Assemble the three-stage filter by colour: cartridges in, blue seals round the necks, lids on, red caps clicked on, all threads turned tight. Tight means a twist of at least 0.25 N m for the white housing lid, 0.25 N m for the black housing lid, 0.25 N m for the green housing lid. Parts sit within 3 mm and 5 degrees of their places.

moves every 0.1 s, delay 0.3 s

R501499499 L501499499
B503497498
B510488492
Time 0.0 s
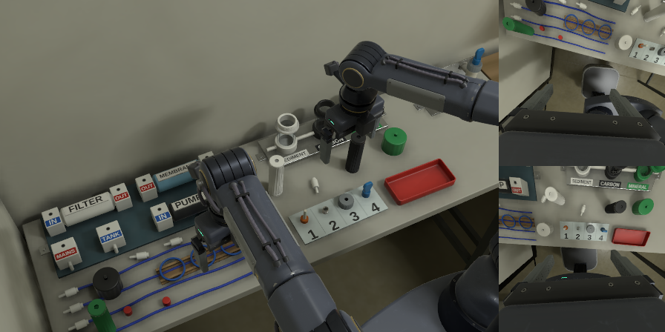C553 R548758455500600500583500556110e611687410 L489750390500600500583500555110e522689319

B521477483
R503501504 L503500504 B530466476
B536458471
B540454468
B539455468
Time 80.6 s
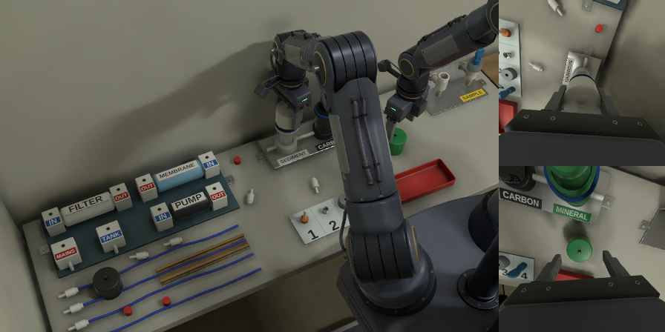C553 R592806509500600500571500570080e618683473 L520795507500600500444500583058e538689446

L500506498500524500500
L500505498500546499500
L500505498500559500500
L501504498500562500500
L501504498500562500500
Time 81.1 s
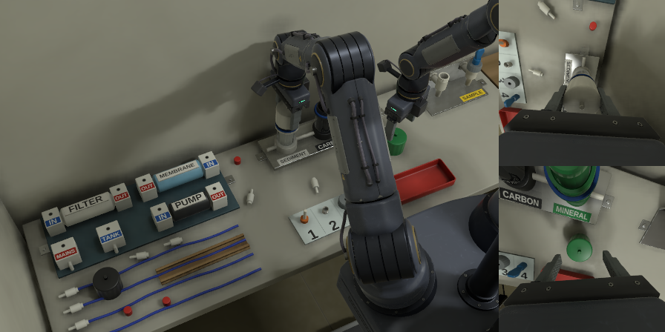C553 R592806509500600500571500570080e618683473 L520795507500600500472500596058e535690445

L501503498499562500500
L501502498499562500500
L501502498500562500500
L501501498499562500500
L501501498499562500500
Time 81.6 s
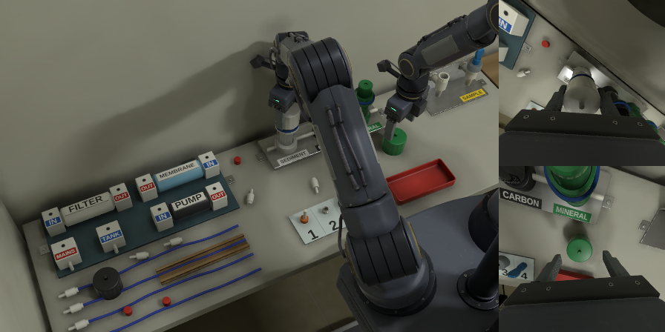C553 R592806509500600500571500570080e618683473 L521795507500600501572500570058e526691443

L501500498500563500500
L500500498500563500500
L500499498500562501500
L500498498500563501500e482511496
L500498498500562501500
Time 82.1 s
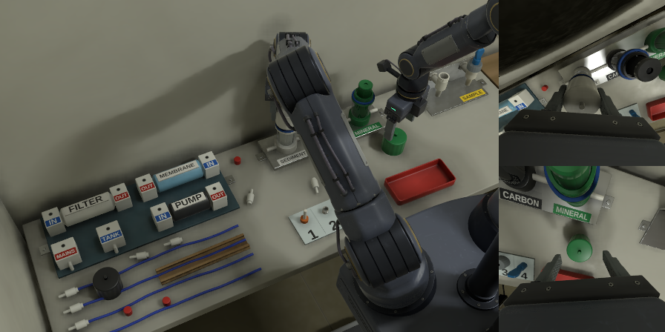C553 R592806509500600500571500570080e618683473 L521795507500600500595500469058e517695440

L500497498500558501500
L500497498500537501500
hold
hold
hold
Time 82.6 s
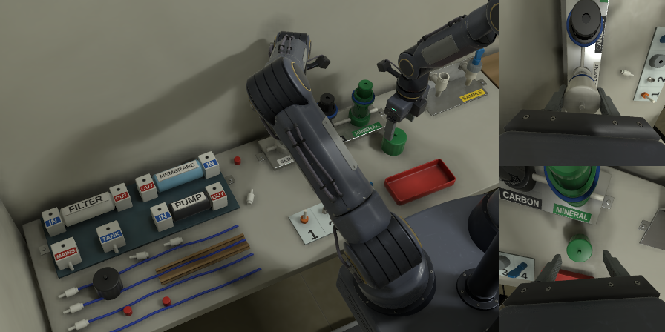C553 R592806509500600500571500570080e618683473 L521795507500600500526500403058e510699439

L501499499500500500500
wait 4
L501499499500500500500
hold
hold
L500499499500501500512
L500498498500499501500
L500498498500478501500
L500498498500454500500
